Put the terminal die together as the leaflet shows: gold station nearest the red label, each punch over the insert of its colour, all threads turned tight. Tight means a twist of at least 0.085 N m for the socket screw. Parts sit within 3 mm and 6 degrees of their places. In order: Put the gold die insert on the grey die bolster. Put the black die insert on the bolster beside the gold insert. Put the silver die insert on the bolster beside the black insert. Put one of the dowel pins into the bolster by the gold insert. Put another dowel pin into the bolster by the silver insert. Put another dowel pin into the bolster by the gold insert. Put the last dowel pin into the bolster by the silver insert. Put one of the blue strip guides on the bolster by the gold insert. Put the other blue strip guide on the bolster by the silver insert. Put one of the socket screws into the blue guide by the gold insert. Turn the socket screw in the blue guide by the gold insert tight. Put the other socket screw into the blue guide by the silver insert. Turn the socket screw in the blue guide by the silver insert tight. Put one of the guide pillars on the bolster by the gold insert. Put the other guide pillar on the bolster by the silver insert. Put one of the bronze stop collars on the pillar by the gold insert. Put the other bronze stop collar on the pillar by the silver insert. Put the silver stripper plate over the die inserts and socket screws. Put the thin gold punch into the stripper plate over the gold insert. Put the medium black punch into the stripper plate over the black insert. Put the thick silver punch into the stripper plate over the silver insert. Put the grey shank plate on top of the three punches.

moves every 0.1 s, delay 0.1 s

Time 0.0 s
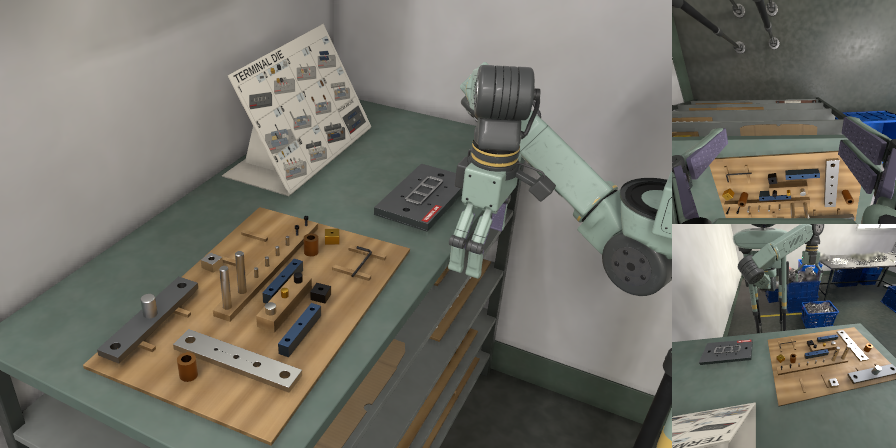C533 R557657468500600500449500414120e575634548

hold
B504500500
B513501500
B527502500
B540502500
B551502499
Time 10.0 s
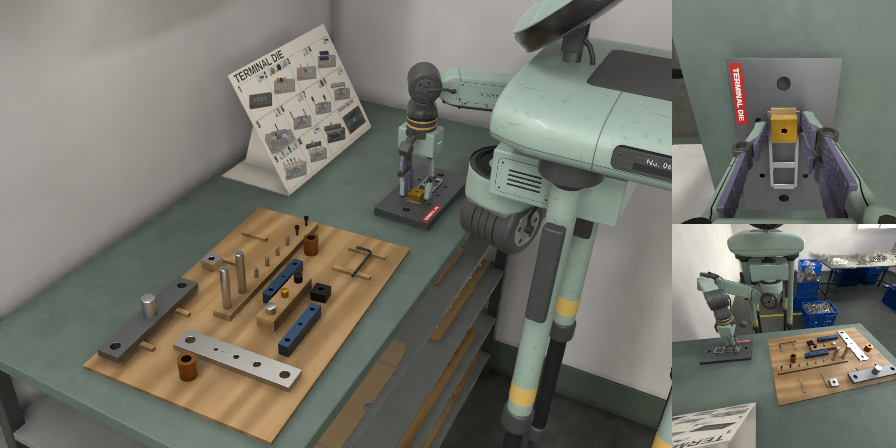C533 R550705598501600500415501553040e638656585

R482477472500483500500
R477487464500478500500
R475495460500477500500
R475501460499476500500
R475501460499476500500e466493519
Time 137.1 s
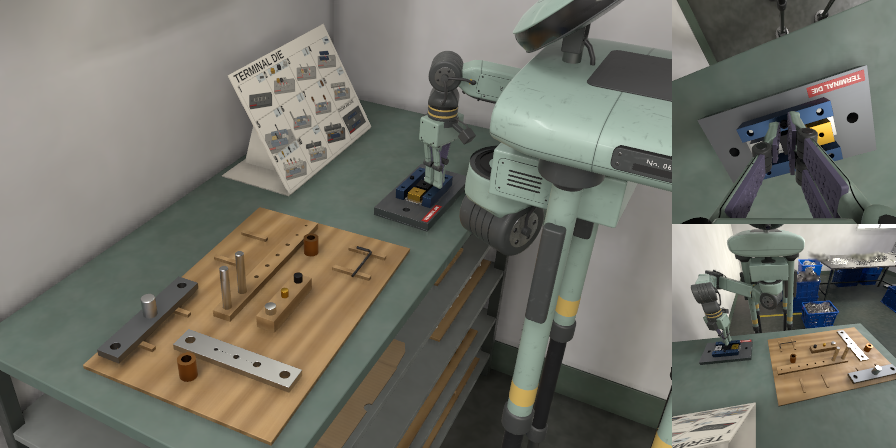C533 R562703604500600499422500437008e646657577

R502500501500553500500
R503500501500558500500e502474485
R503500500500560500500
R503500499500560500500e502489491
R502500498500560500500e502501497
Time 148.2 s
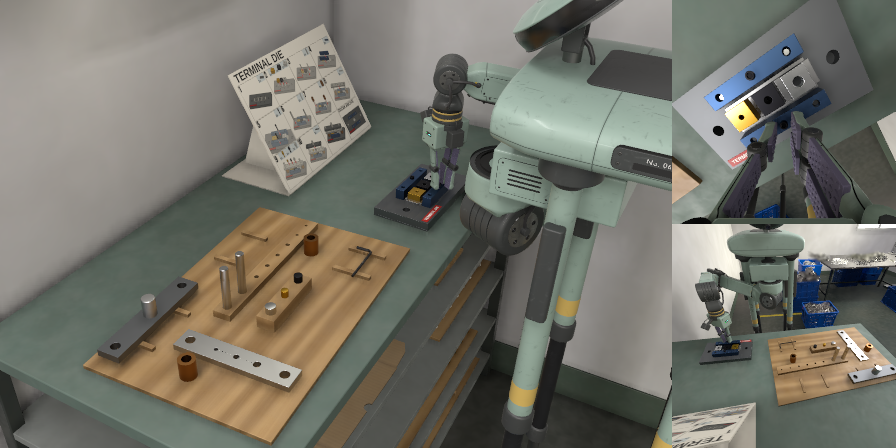C533 R564703601500600501585500553016e649657574

R502500503500439500500e501499498
R501500504500440500500e500503501
R500500504500441500500e499502502
R499500503500441500500e499498501
R499500503500439500500e499500502
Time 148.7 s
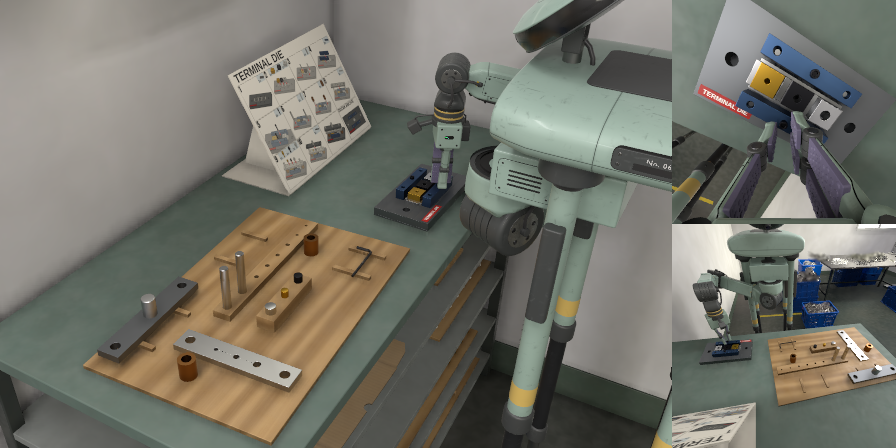C533 R564703603499600500493500600016e649657574

R498500502500440500500e499499502
R497500502500441500500e497501504
R497500502500440500500e497495502
R497500502500440500500e497500504
R497500501500439500500e497497503
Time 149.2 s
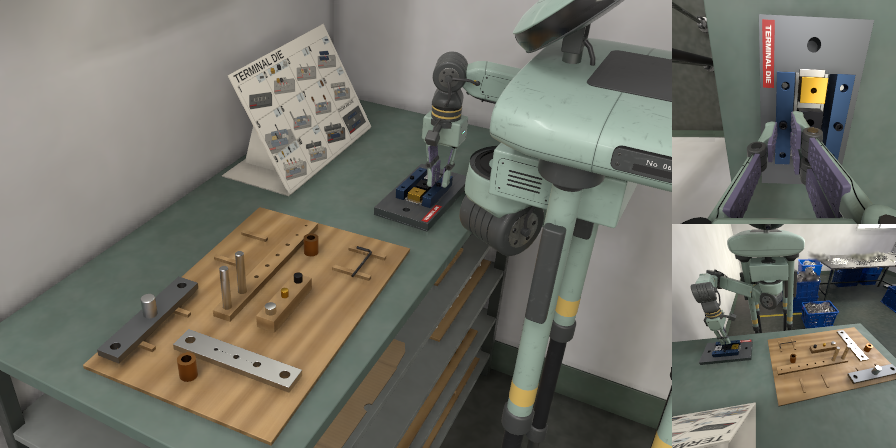C533 R563703604499600499408500540016e648657575

R497500499500440500500e497503505
R497500498500440500500e498498502
R497500499500452500500e498498502
R499500500500475500500
hold
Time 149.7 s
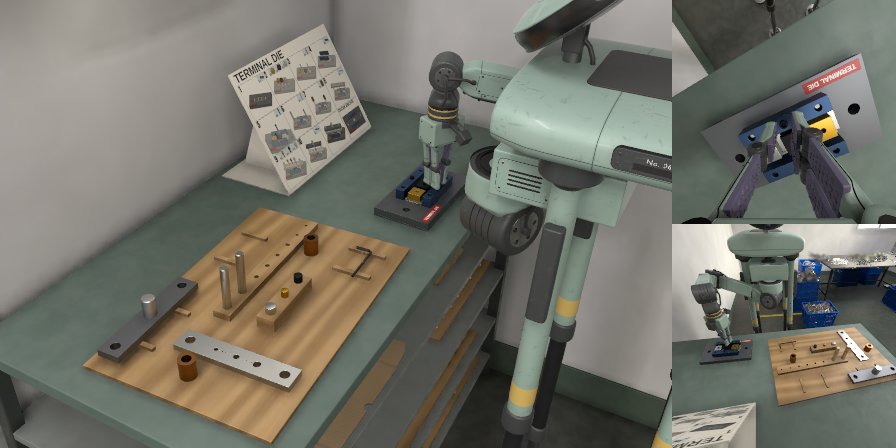C533 R562703604500600499419500441016e646656577

hold
hold
R500500500500501500484
hold
R500500500500500500500
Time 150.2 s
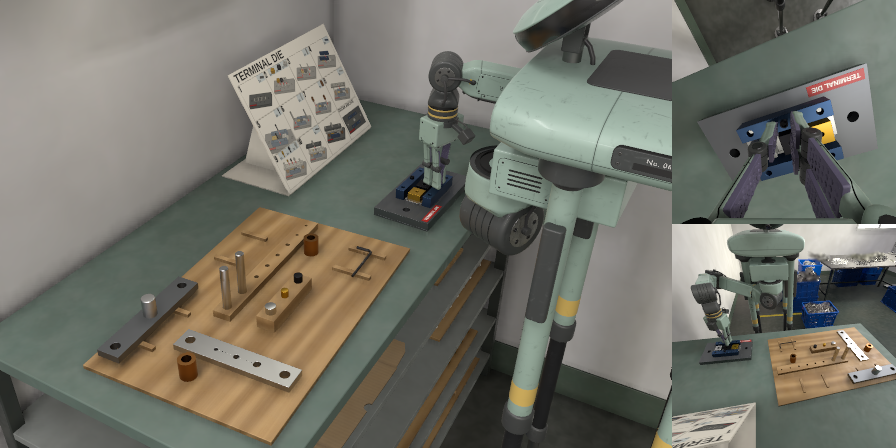C533 R562703604500600499422500437012e646657577

hold
hold
hold
R500500500500513500500
R502501500500536500500
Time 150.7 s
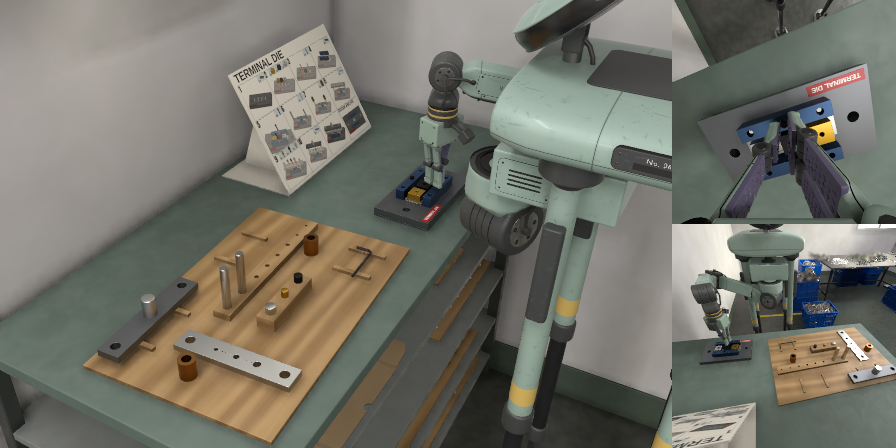C533 R562703604500600499422500438008e646657577

R503501501500553500500e501475487
R503501500500559500500
R503501499500561500500
R503501499500561500500e500489492
R502501498500560500500e502501497
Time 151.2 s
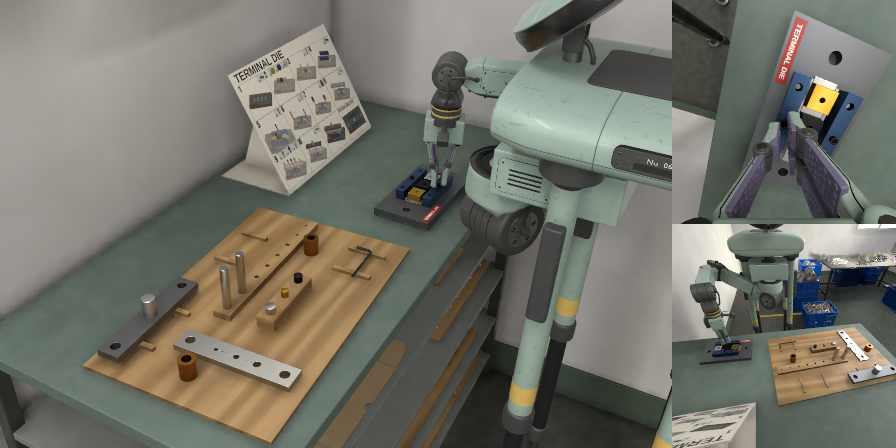C533 R563703604499600499404499530008e647646571

R502501497500561500500e502507500
R501501497500559500500e503510502
R500501497500560500500e503514504
R500501496500560500500e502511503
R499501496500561500500e501506502
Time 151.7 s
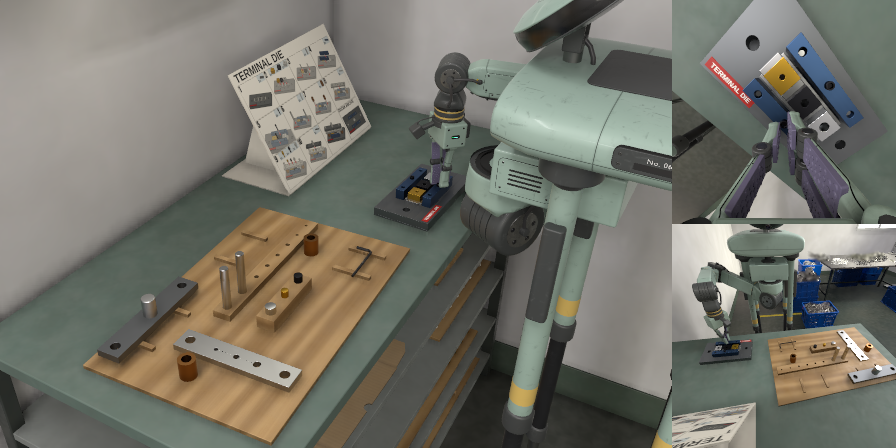C533 R565703603500600500483500599008e649649570

R498501497500559501500e500501500
R497501497500561501500e498497500
R497501498500559500500e499498501
R496501498500560500500e497492500
R496501499500559500500e498495501
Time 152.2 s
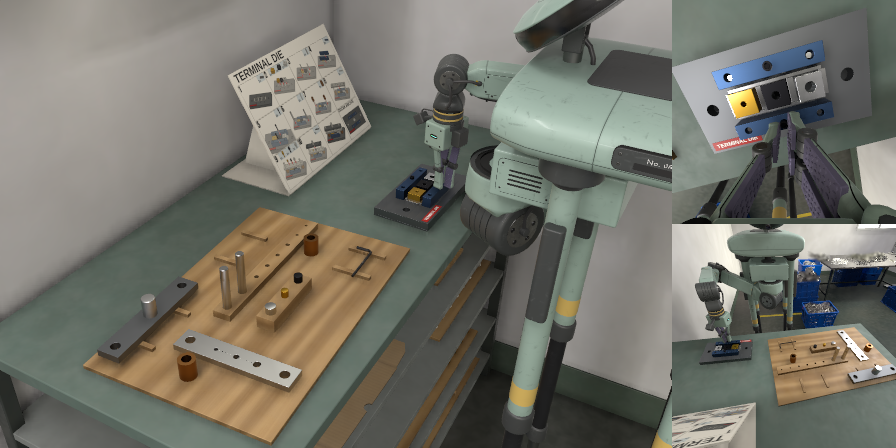C533 R564703601500600501579499561008e649649570

R496501500500560501500e496491499
R496501500500561500500e497495501
R496501501500560500500e497494501
R496501502500560500500e498500504
R497501503500561500500e497499504
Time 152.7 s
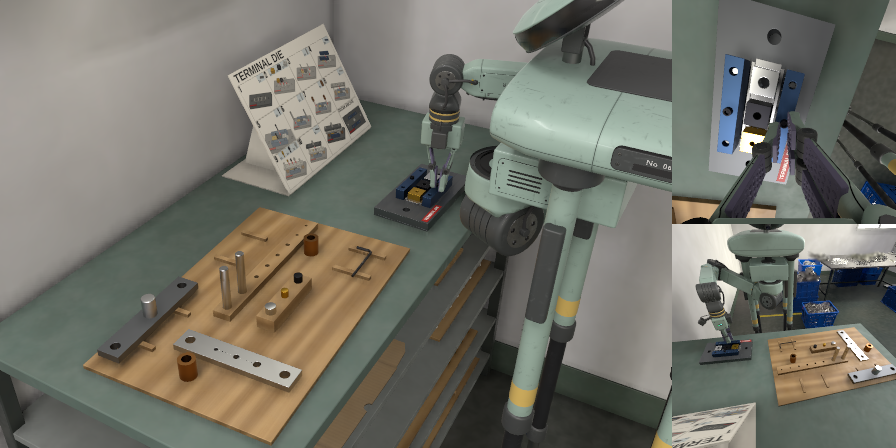C533 R562703601501600500591499458008e647645570

R497501503500561500500e498499503
R498501503501560500500e498501503
R499501503501548500500e499504503
R500501502500524500500
R500501501500506500500
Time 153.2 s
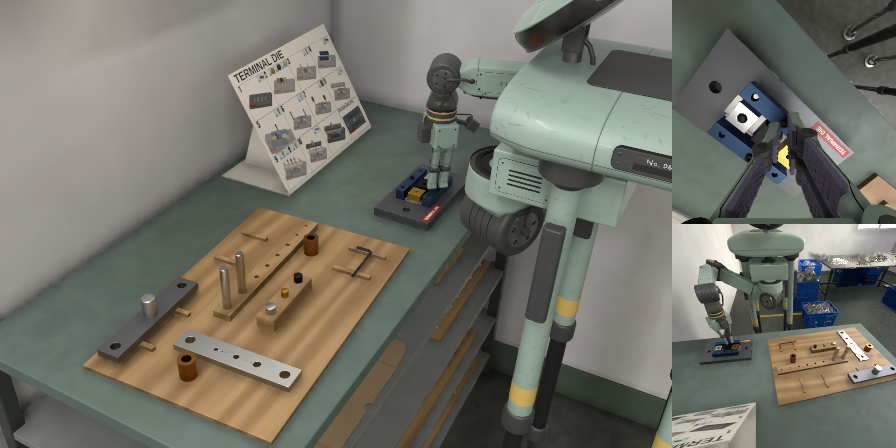C533 R561703602501600500517500401008e646645572

hold
hold
R500501500500499500510
R500501500500499500508
hold
hold
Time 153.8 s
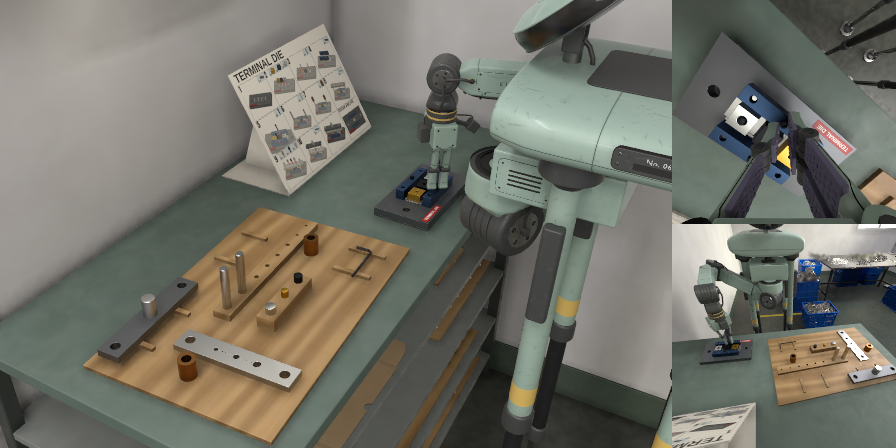C533 R561703602501600500515499401013e646645572

R500499499500487500500
R501499498500464500500
R501500498500447500500
R502500498500441500500e503531511
R502500498500440500500e503521506
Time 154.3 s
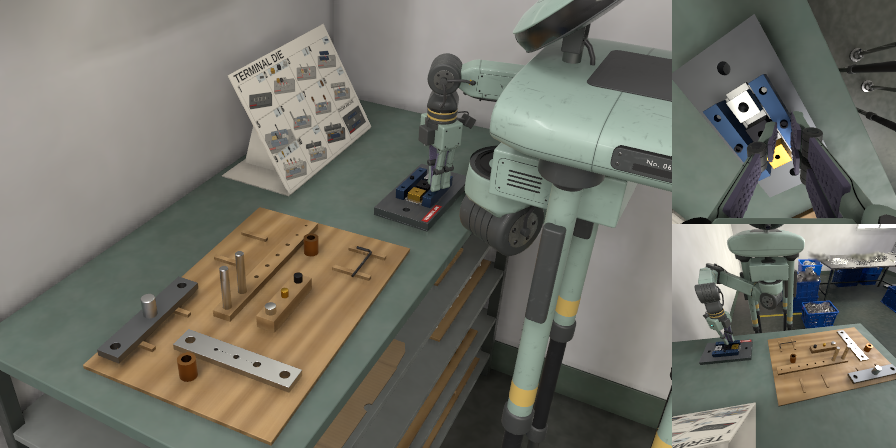C533 R561703602501600500547499412016e646650574

R503500498500440500500e503510500
R504500499500440500500e503498495
R504500500500441500500e503503497
R503500501500441500500e503501497
R502500501500440500500e502504499
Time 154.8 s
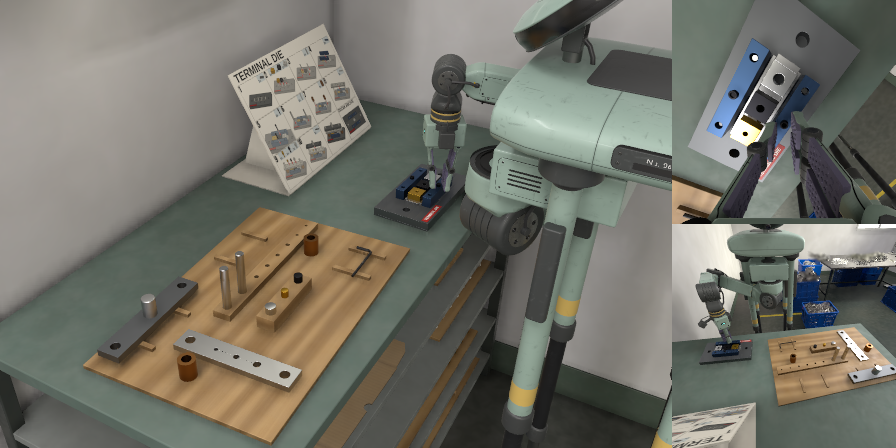C533 R563703601500600501599500512016e648656574

R503500502500440500500e501498497
R502500502500439500500e502498497
R502500503500440500500e501499498
R501500503500440500500e500503501
R501500503500440500500e500503501
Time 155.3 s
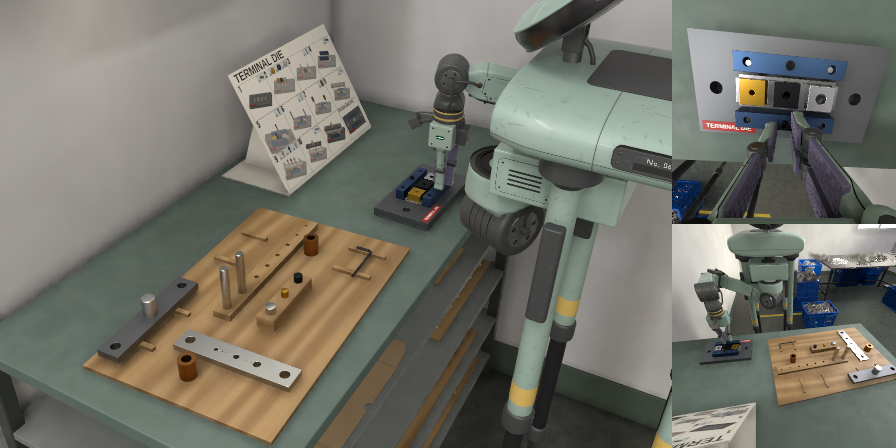C533 R564703602499600500535500594016e649657573

R500500503500439500500e499497500
R499500503500440500500e498499502
R498500503500440500500e498499503
R497500503500440500500e497502505
R497500502500439500500e497500504
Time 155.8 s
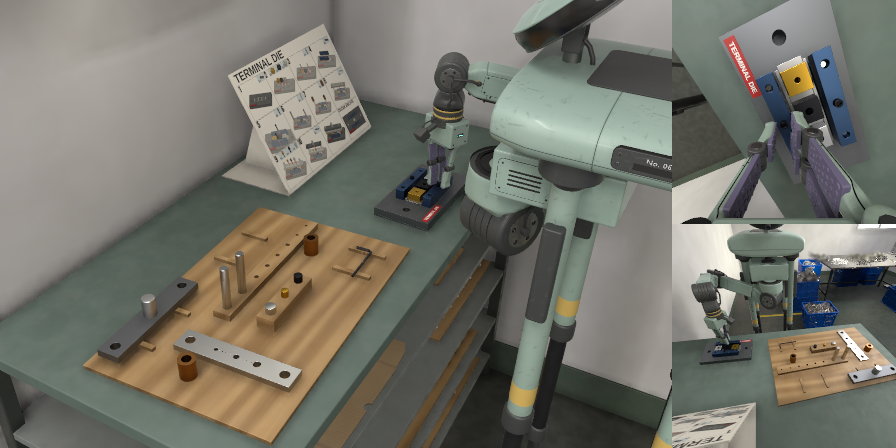C533 R564703604499600500434500575016e648657574

R497500501500440500500e497501504
R497500500500439500500e497495502
R497500500500440500500e497500504
R497500499500441500500e498498502
R497501499500453500500e499498501
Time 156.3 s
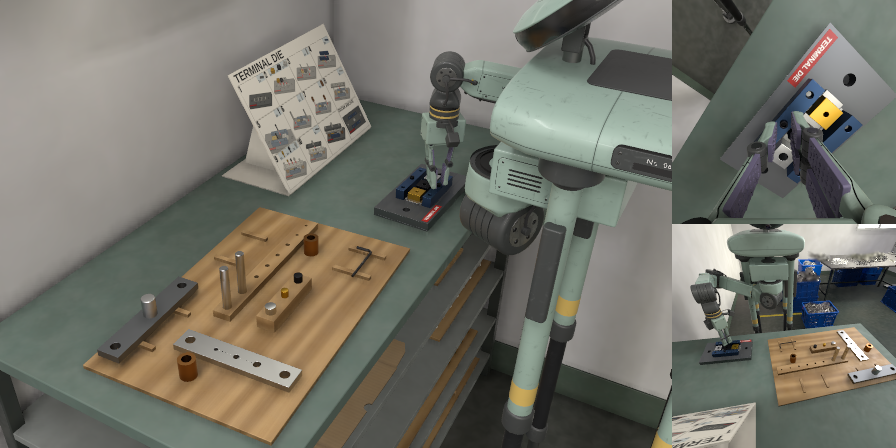C533 R562703604500600499403500475016e647657576

R498500499500476500500
hold
hold
hold
R500500500500501500484
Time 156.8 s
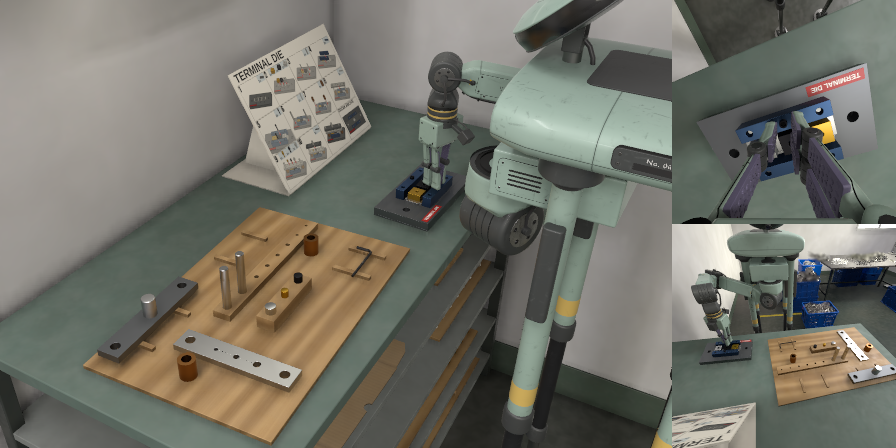C533 R561703604500600499422500437016e646656577

hold
R501500500500500500500
hold
hold
hold
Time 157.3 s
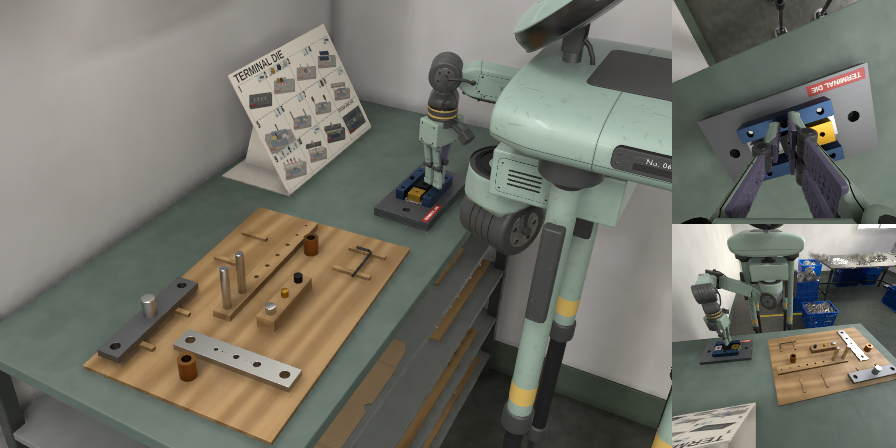C533 R562703604500600499422500437008e646656577

R500500500500512500500
R502501500500534500500
R503501501500550500500e501477488
R503501500500555500500
R503501499500556500500
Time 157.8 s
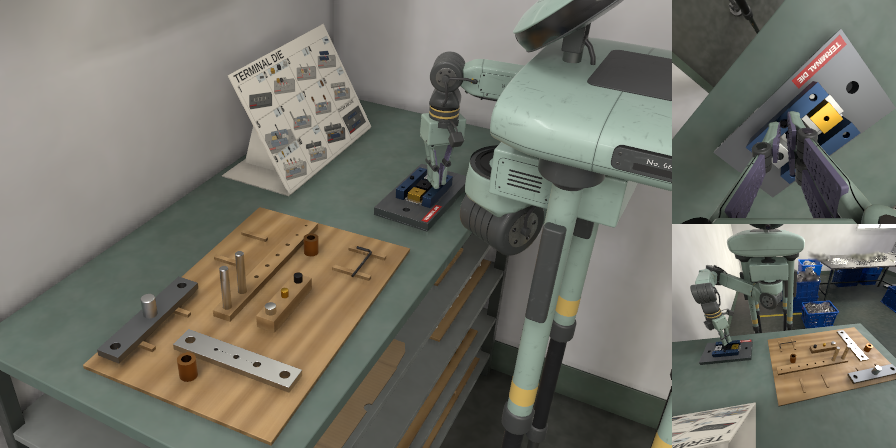C533 R563703604500600499401500484008e647651574

R503501499500556500500e501487491
R502501498500555500500e501494494
R502501498500555500500e503505499
R501501497500556500500e503513503
R501501497499556500500e503516505
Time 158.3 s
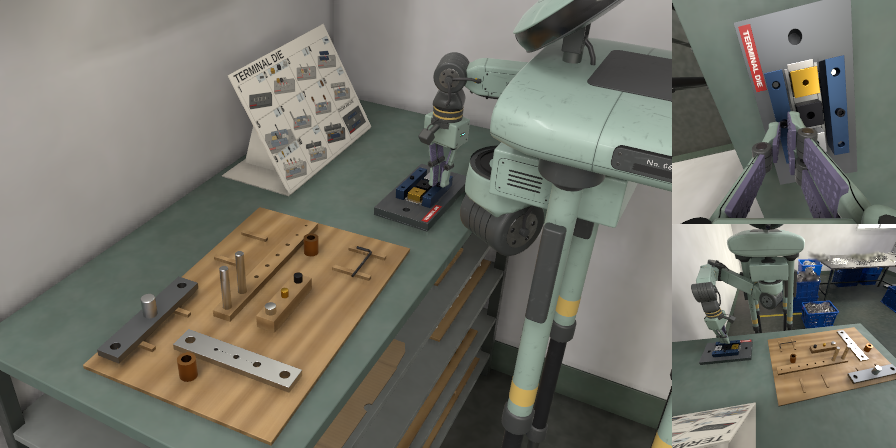C533 R564703604499600500435500576008e648646569

R500501497500556500500e503511503
R499501497500555500500e503504500
R499501497500556500500e501502500
R498501497500556501500e500501500
R497501497500556501500e500502501
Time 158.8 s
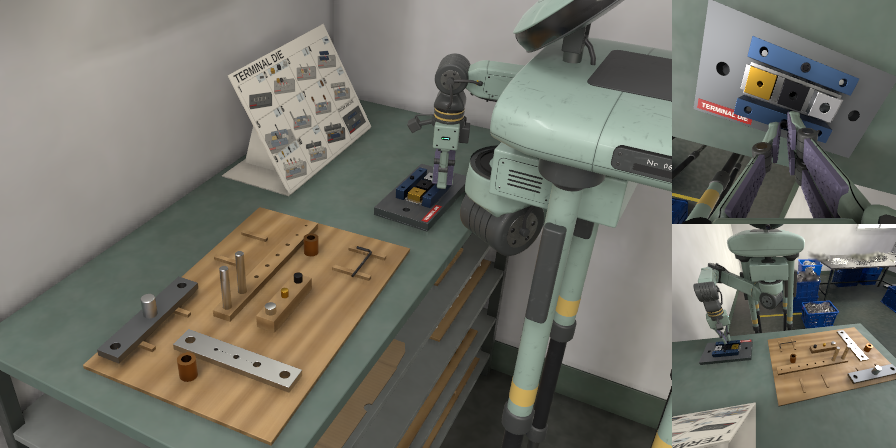C533 R565703602500600500531500595008e649650570

R497501498500557500500e499500502
R496501498500556500500
R496501499500557500500e497491499
R496501500500555500500e497492500
R496501500500555500500e498493500
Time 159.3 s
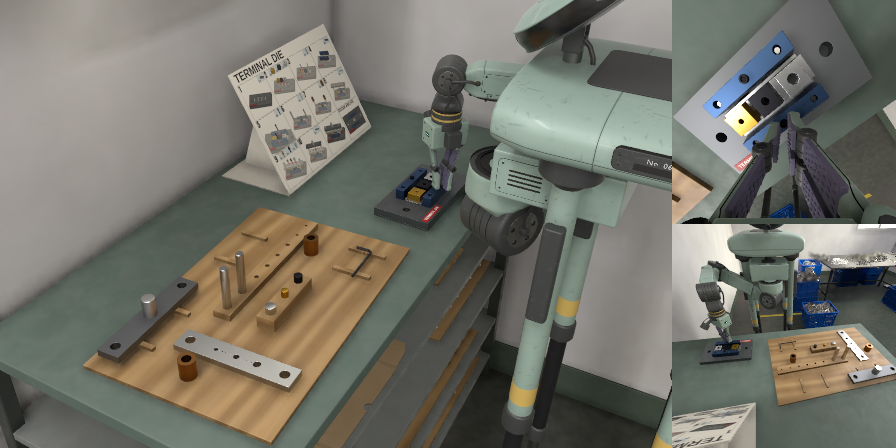C533 R563703601500600500597500523008e648647570

R496501501501556500500e497494501
R496501502501557500500e498501504
R497501502500545500500e498504505
R499501502500522500500
hold
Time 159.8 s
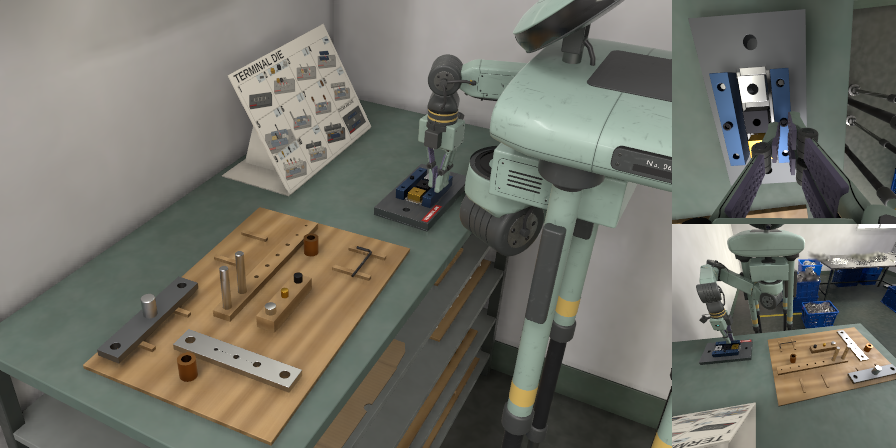C533 R561703601501600500579499439009e646645571

R501501502501501500500
hold
hold
R501501502500500500510
R501501502500500500509
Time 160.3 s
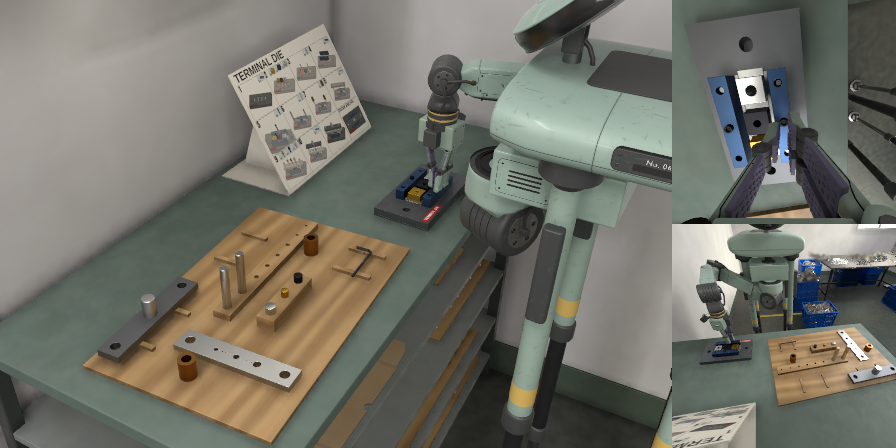C533 R561703601501600500578500437009e646645571

hold
hold
R499491499
R498477498500499500500
R489470490500497500500e493496508
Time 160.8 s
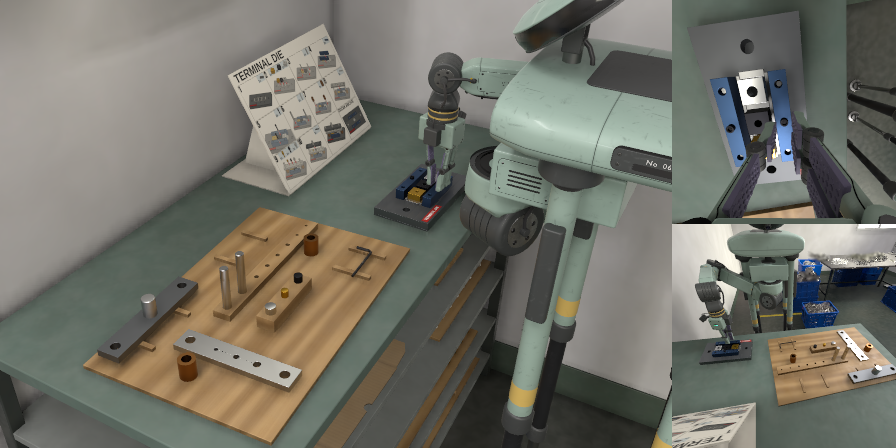C533 R562702601501600500578500437018e646645571

R476472478500493500500e485502521
R464480468500490500500e476494525
R460489463500489500500e469489526
R458493460500489500500e463497534
R458494460499488500500e457497535
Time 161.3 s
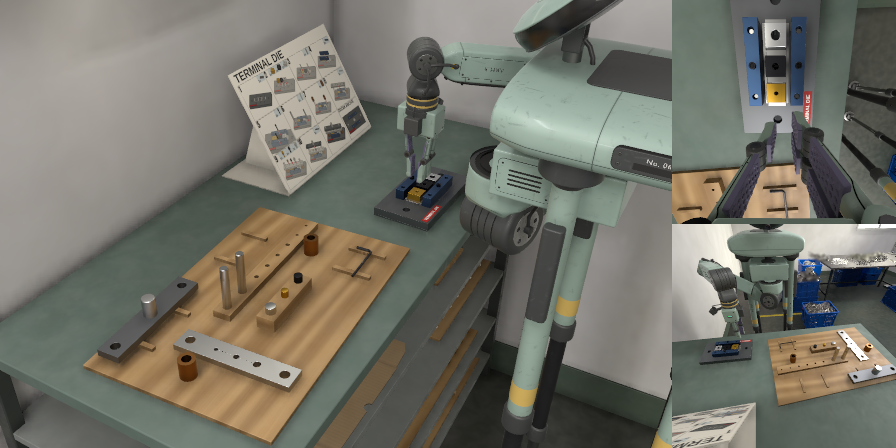C533 R546690587501600501586500449018e637641580

R458495461499488500500e451498534
R457494460499488501500e445497532
R458495461499489501500e443494526
R458494462499489501500e437498524
R457494460500488501500e433496518
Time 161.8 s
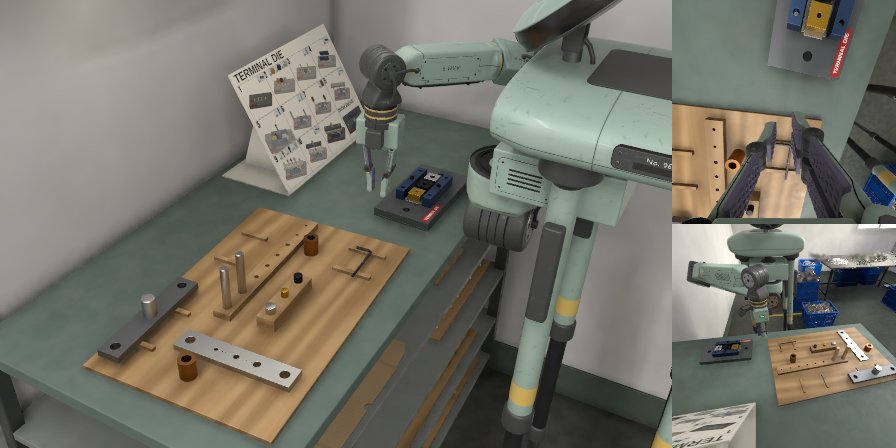C533 R524687567501600501595499467018e611638596

R457494461500488501500e431497513
R458494461499489500500e429499508
R458495461499489500500e433495500
R457495460499488501500e432498495
R458494461500488501500e433504492
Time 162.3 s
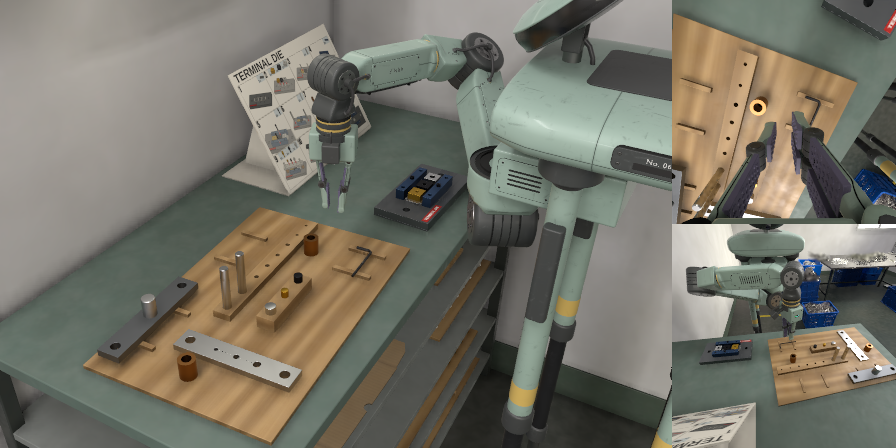C533 R502684546501600501599499488018e574636602

R458494461500489501500e436501485
R458495461500489501500e443495478
R458494461499488501500e446496475
R458494462499488501500e443509475
R457494462499489501500e444512471
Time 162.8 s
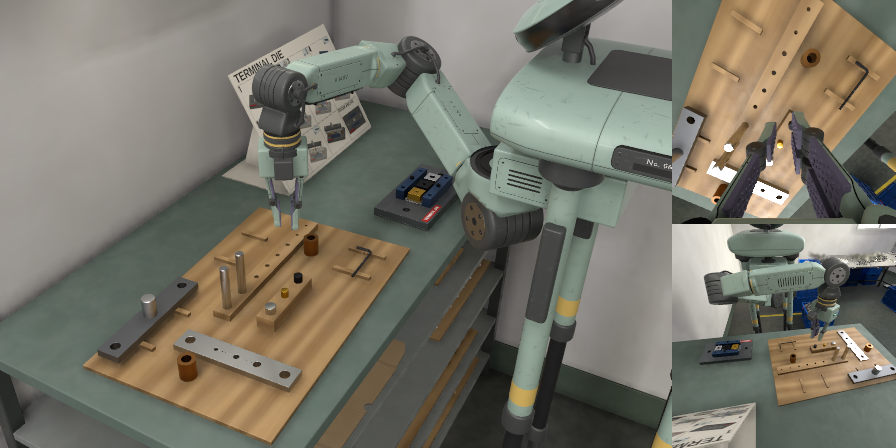C533 R480680526501600500600499509018e542635593

R458495462500489501500e453504466
R460497463500489501500e459501464
R462502465500490501500
R469512473500492501500
R482521486500495501500
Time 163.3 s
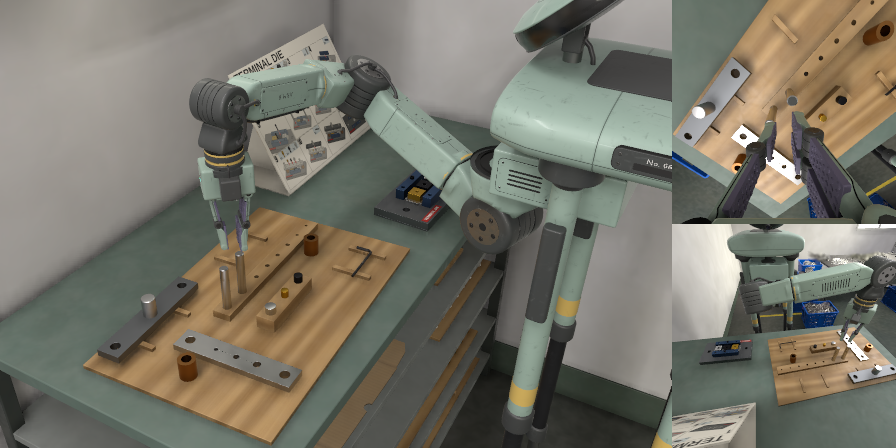C533 R458680506501600500596499528018e516638575

R493520496
R498510500
R500503500499500501500
hold
hold
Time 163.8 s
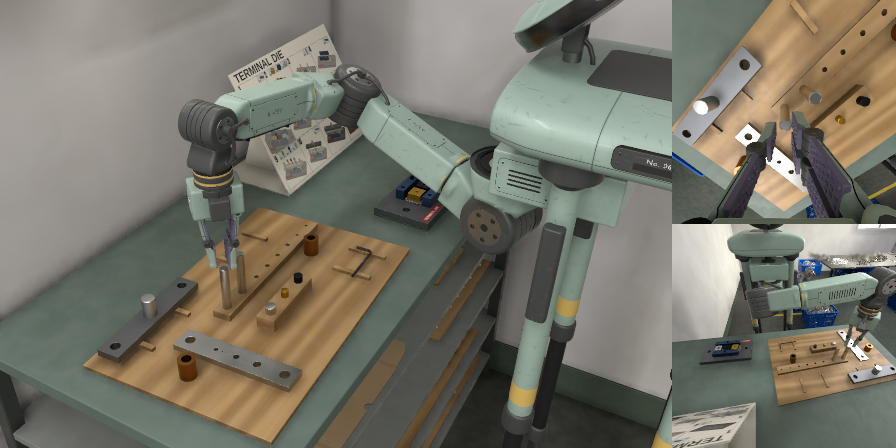C533 R455686504500600500595500531018e512641572

R500500501500500500509
hold
hold
hold
R500504500
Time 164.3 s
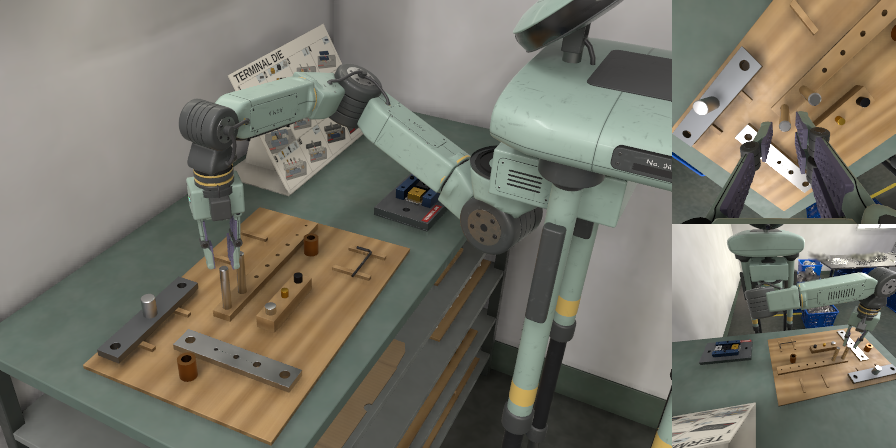C533 R455686504500600500595500531027e512641573

R501512500
R501519500
R500521500500500501500
R500516500
hold
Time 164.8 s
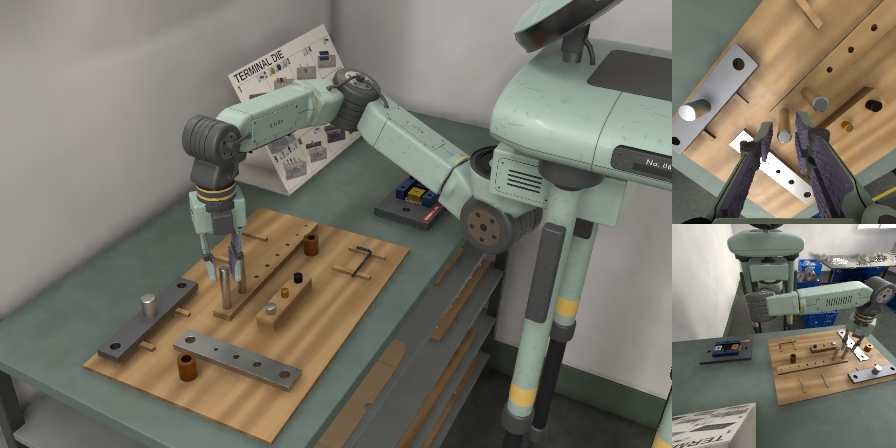C533 R456694504500600500595500531027e512644574

hold
hold
hold
R500500500500500500480
hold
hold
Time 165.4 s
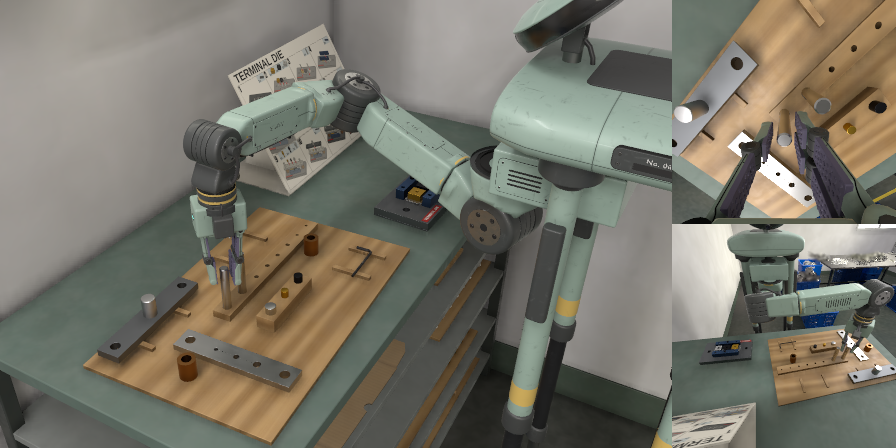C533 R456694504499600500595501531023e512645574

hold
hold
hold
R500498500
R500486500
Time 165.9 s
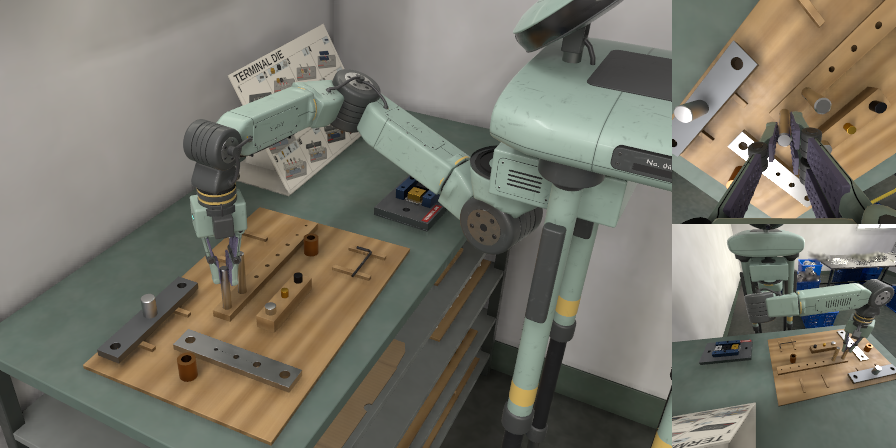C533 R456694504499600500595501531014e512645574

R500471500
R500457500
R502448501e503481490
R507447506
R514453513
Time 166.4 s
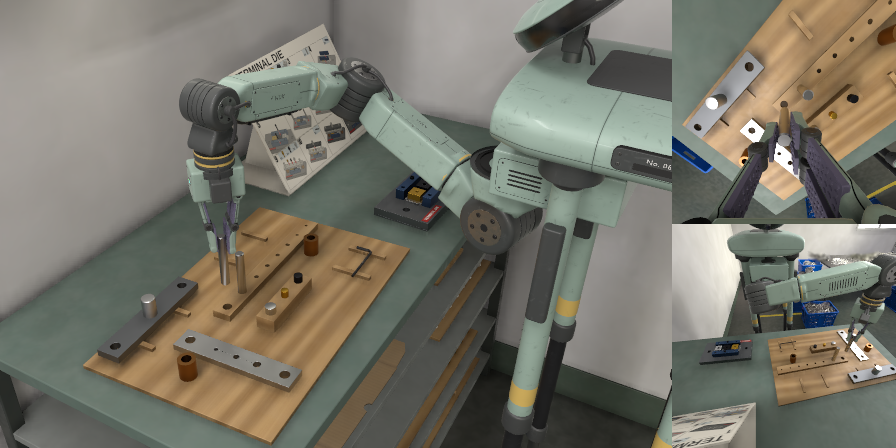C533 R456675504499600500595501531014e513638571

R524469524
R533487532
R539500538500499499500
R540506538e535511538
R541509539e537515537
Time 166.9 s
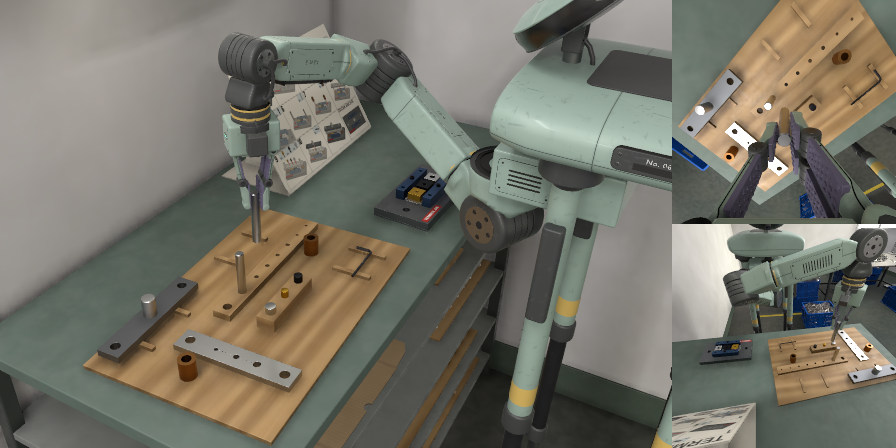C533 R472665519499600500595501532014e526633582

R539509538
R539509539500499499500
R541508539
R541508539e555508524
R540509539e560505519
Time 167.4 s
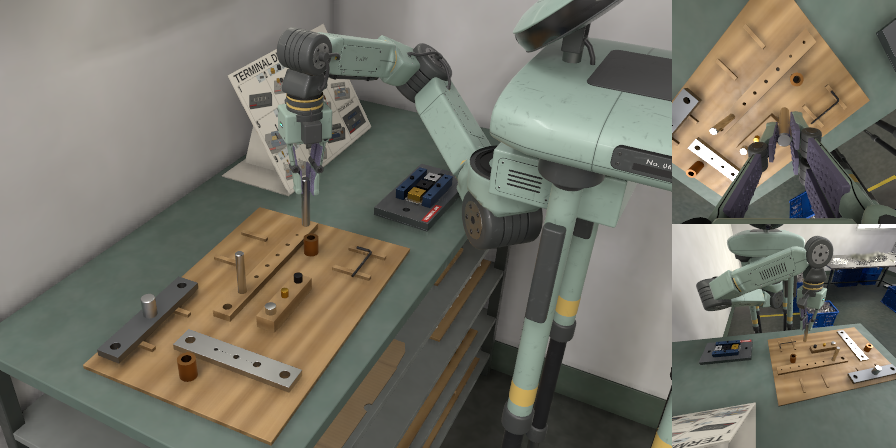C533 R493669539499600500594501533014e548641599

R540509539e565502513
R540508538500499499500e568500507
R540508538e568501502
R539508538e568502496
R540508538500499500500e568503490
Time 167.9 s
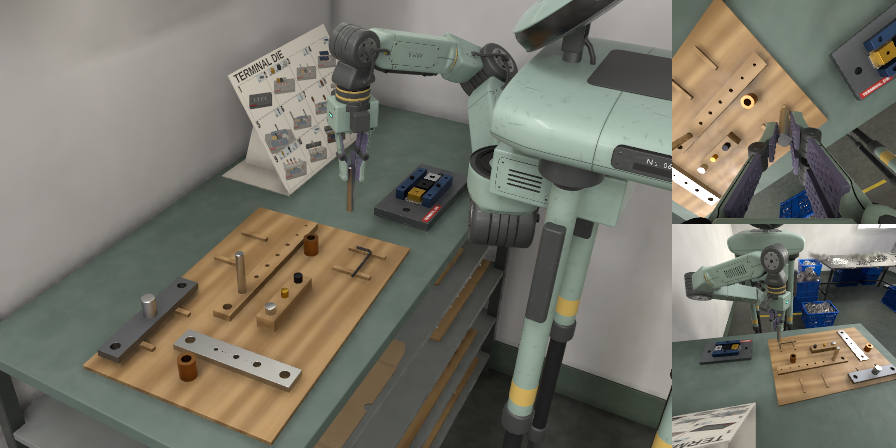C533 R514674559499600499594501534014e583642605

R540508538e565506486
R540508538e563504480
R539508538e558502475
R538508537501499499500e552501473
R535510533e545500472
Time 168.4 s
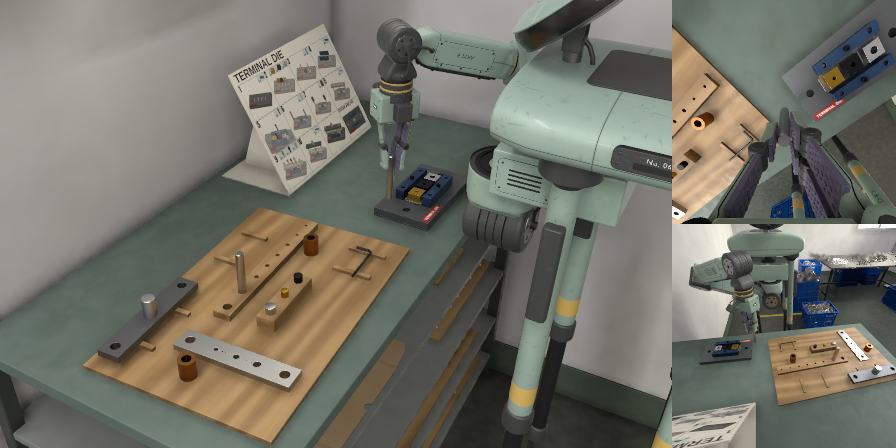C533 R535678579499600499594501535014e617645596

R524516523e531503480
R511522511
R502523503
R500520500
R500511500
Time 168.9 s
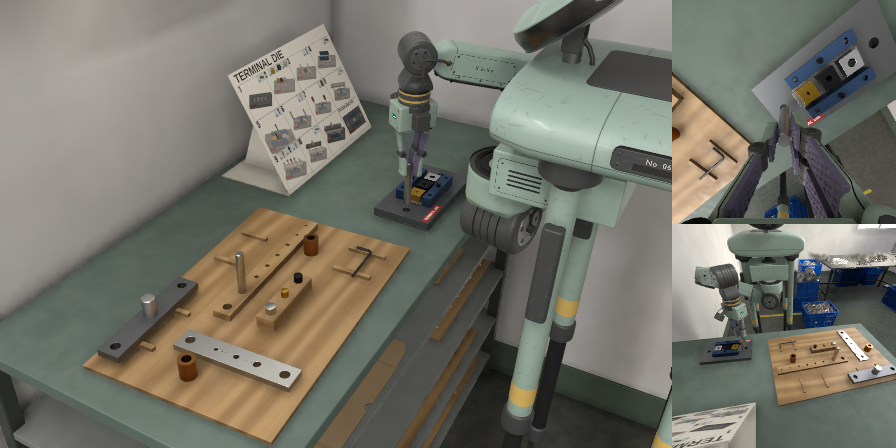C533 R544688587500600500593500536014e631649589

hold
hold
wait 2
R499501500
R499504500
R499506500
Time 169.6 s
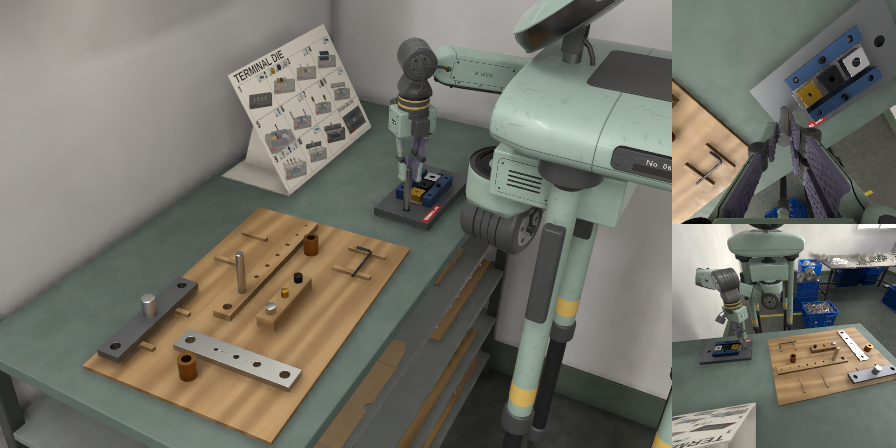C533 R543690587500600500593500536014e632650589

R500507500
R500508500
R500510500
R500507500
hold
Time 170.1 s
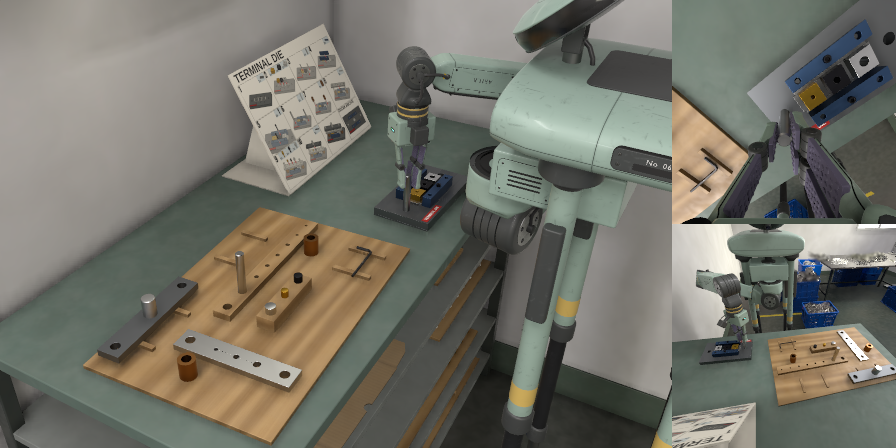C533 R543695587500600500593500536014e632652589

hold
R500500500500500500513
hold
hold
hold
hold
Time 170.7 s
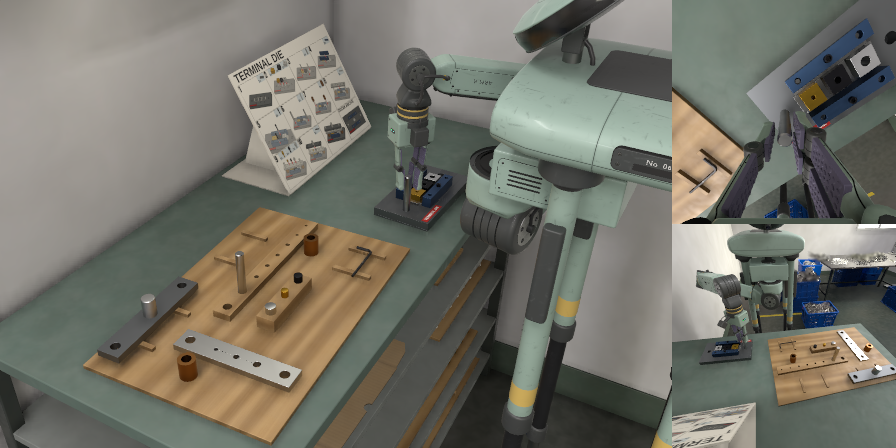C533 R543695587500600500593500536025e632652589

hold
R500497500
R500486500
R499473499
R491464492
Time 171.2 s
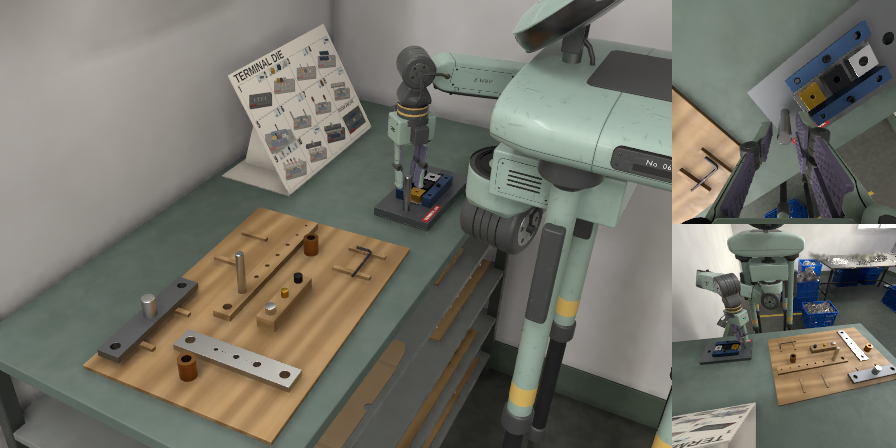C533 R543693587500600500593500536028e632651589

R481464483
R470476474
R463491467500501500500e459482517
R459498463e449491523
R459500463e443499525
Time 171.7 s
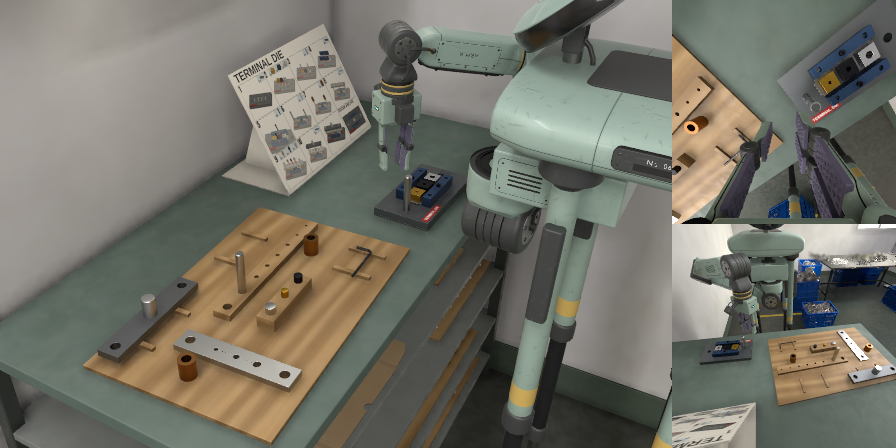C533 R532679577500600500594500535028e619639593

R460500464e444493517
R458499463499501501500e441492512
R459499464e439496509
R458499464e433504508
R459499464500501500500e435500501
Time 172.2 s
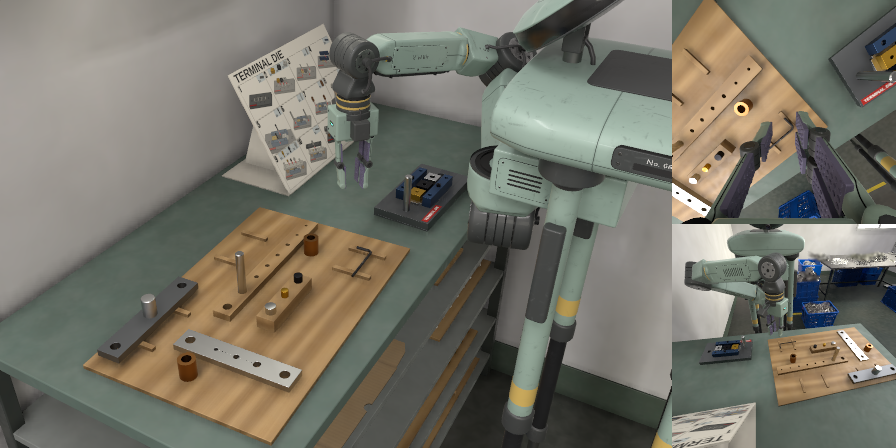C533 R510678558500600500594500534028e587635601

R460500464e436502496
R460499464e441499490
R458499463e440503487
R459499464500501501500e442504483
R460500464e448501479
